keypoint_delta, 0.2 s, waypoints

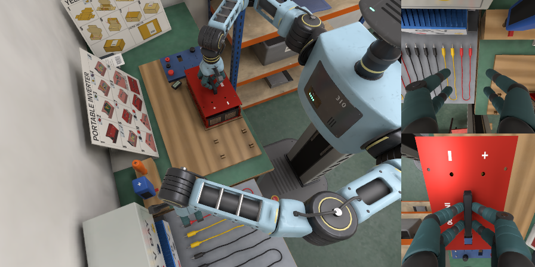R -4 760 593, -1 100 0, -94 -1 -35, 8, tips 19 -12 130, 19 12 130, -19 12 129, -19 -12 130. L -80 714 113, 0 100 0, -35 0 94, 60, tips 19 38 131, 19 -38 131, -19 -38 131, -19 37 131. Base. Camera 896, -6 90 43, 100 6 0

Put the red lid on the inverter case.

R501507501494499497509500502t500517492i500472484m500475486r500526485 L500500500500501495497501503t500500500i500500500m500500500r500500500 B500500500
